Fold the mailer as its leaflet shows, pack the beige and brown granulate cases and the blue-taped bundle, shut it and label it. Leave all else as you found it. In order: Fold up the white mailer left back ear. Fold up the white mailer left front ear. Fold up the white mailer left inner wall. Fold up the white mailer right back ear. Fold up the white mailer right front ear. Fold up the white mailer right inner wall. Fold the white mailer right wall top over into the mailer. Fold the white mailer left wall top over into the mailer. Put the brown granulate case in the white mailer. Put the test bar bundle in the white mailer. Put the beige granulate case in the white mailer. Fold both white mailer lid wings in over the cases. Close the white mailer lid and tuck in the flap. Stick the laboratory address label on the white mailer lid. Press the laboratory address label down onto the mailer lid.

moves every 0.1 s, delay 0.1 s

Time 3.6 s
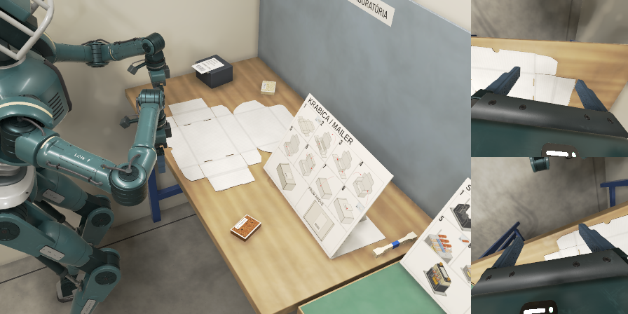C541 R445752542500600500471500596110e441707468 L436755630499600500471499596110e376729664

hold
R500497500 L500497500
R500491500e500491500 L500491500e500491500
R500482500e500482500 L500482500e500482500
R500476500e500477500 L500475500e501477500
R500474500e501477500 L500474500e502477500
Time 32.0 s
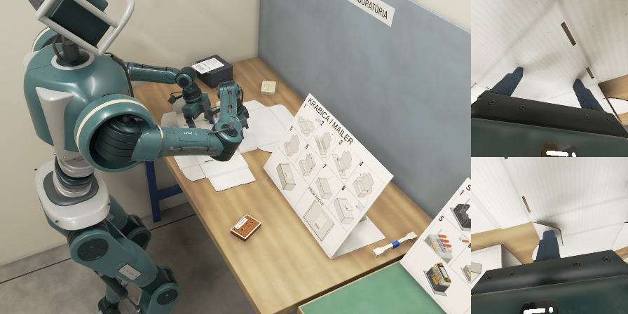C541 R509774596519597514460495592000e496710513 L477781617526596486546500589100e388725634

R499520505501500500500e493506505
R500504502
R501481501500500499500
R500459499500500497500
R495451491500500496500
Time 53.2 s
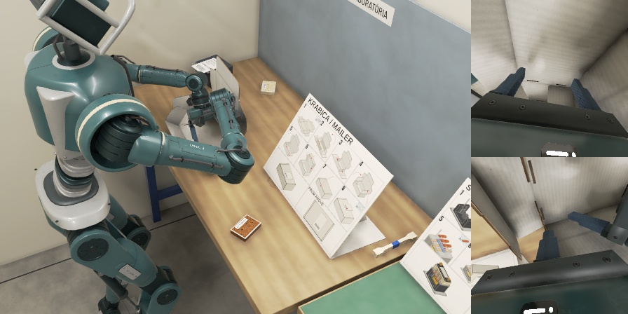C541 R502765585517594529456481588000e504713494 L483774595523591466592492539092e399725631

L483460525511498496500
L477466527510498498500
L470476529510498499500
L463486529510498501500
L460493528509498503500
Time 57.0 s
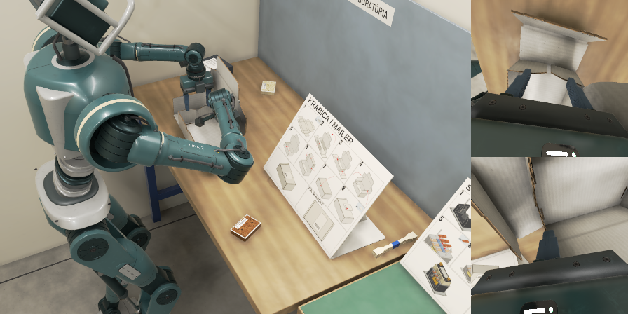C541 R502765585517594529456481588000e504713494 L470766634500600500592500539069e396712641

R499480499498501501540 L498505499
R498478499497501503540 L498505498
R497479498497500503540
R496480495497500503540 L498505499
R495485489497500503540
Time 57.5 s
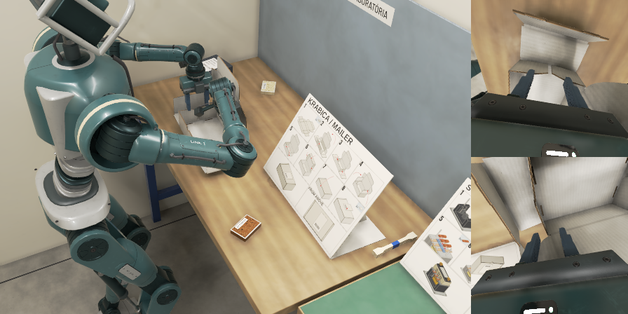C541 R501756584515596525457483589043e506708496 L470766633501600500592500538059e395712641

R494492484497501503540
R494499481497501503540
R494504480496500503538
R493506479496500503500
R494506481497500502500
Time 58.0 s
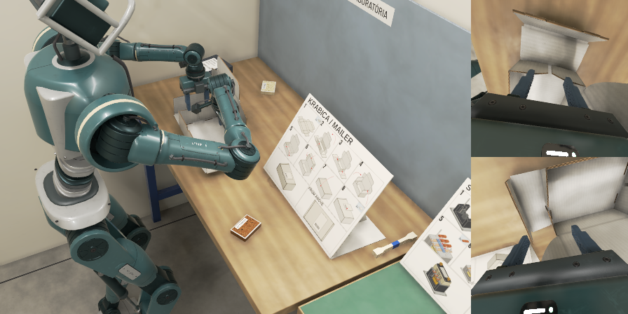C541 R498752575510598520459486590088e508707491 L470766633501600500592500538059e395712641

R497504488
R499502496499500501500
hold
hold
hold
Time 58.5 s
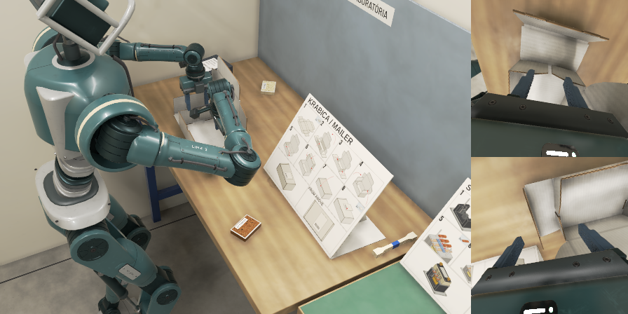C541 R496754570507598517459488590108e508709488 L470766633501600500592500538059e395712641

hold
R500499501
hold
hold
R500500500
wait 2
R502523502498501503500e497505501
R504545503497501507500
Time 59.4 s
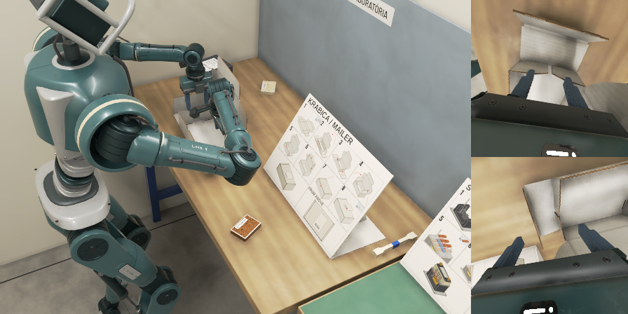C541 R496754570507598517459488590108e508708488 L470766633500600500592500538059e395712641

R505556503496500509500
R505552504497500508500
R502539506
R498524508
R496511510500500500500
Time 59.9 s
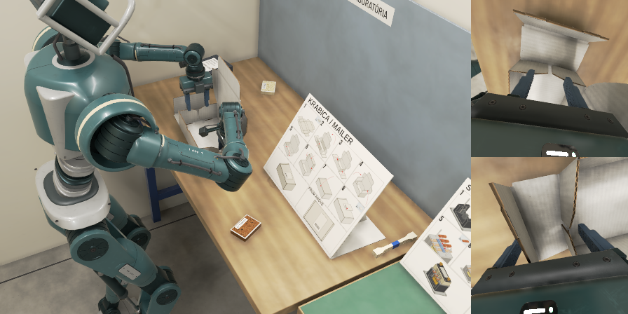C541 R498779572495599511461488591108e503717491 L470766633500600500592500539059e395712641

R496503511
R497494509
R499488504
R499482503502500501500
R498478504504500502500
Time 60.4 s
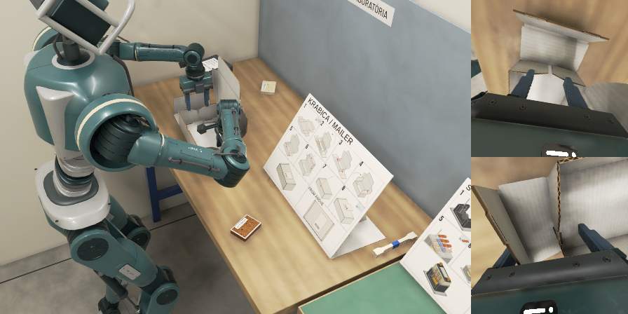C541 R496777576495599511461488591108e501717495 L470766633500600500592500538059e395712641

R498478506508500502500e507494489
R498479507512500503500
R497482508516500503500
R496484508519499503500
R494487510519499503500
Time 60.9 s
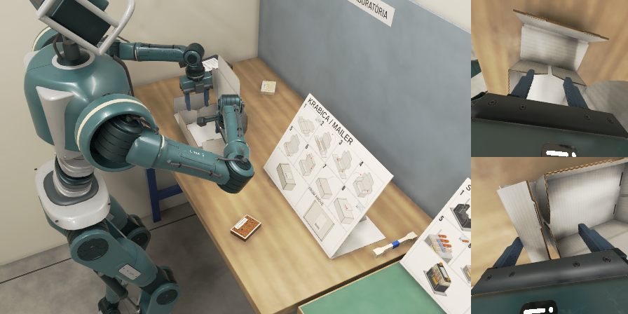C541 R495766579491594531462467587109e504716488 L470766633501600500592500538059e395712641

R493489512519499503500
R493490513519498503500
R493491513520498503500
R493491513520498503500
R493491511518497503500
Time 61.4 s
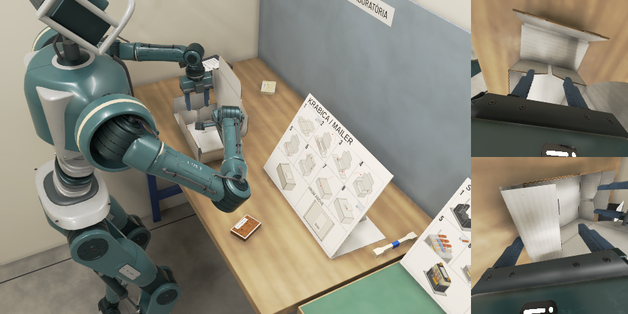C541 R491760585485577562463437568109e502722477 L470766633501600500592499539058e395712641

R496494507511498502500
hold
R499500502501500500500
hold
hold
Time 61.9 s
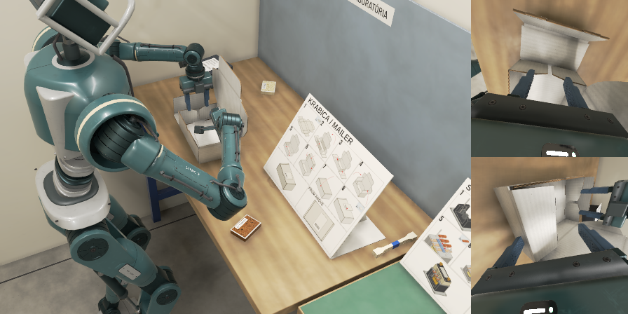C541 R490758587482568571463428559109e499725473 L470766633501600500592499539058e395712641

R502506496500500500460
R504510492501500499460
R504510492501500498460
R504508495501500497460
R503508496501500496460
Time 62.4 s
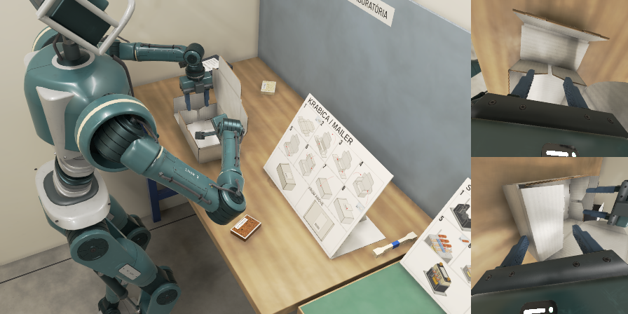C541 R491761585483567572461428558083e499726470 L470766633501600500592499539058e395712641

R503509496500500493460
R502509496497501488500 L498505500500500501500
R501509497494503484500
R499509500489506481500
R499509502485509479500e496506529
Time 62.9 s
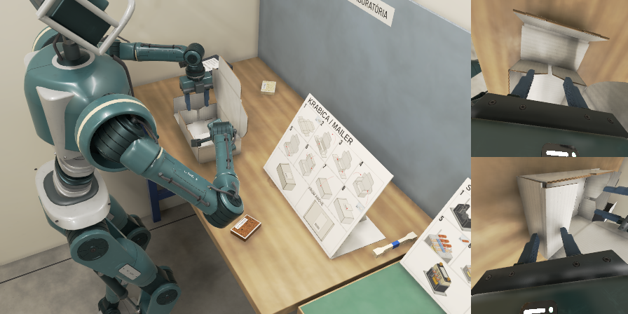C541 R492765582500573569450441563039e497727469 L470766633500600500592500539059e395712641

R500509503483512479500e495505538
R501509503483513480500
R501506502488509487500
hold
R501501500499501500497
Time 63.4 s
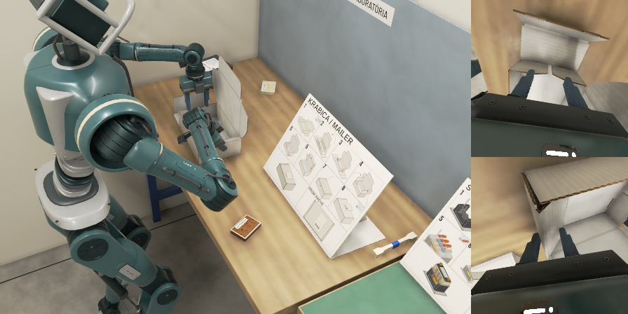C541 R492769583534582546449475582039e494730485 L470766633500600500592500539059e395712641

R501501500500500501496
hold
R500500501500499500503
hold
hold
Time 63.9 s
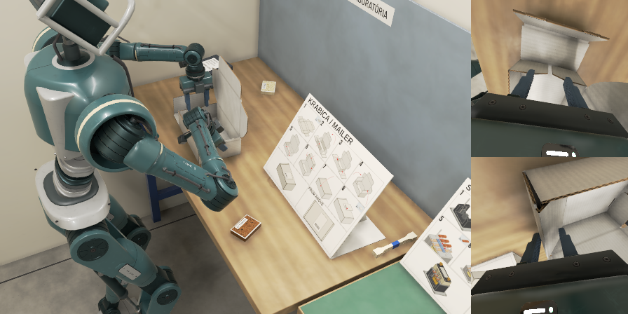C541 R492769583534582546449475582038e494730486 L470766633500600500592500539059e395712641

R500501500500500500500
R500502500499501499490
R503506496493505494490
R505510493488510489490
R505513494487511488490
R505515496489510490487
